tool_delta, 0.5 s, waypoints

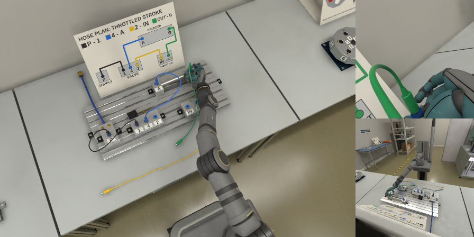R 95 1123 699, -74 32 59, 62 1 78, 13, tips 15 21 90, 14 58 92, 5 36 61. Camera 2048, 4 92 38, 100 -4 0

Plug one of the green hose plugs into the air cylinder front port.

R525503490500500500501t499500500i500500500m500500500
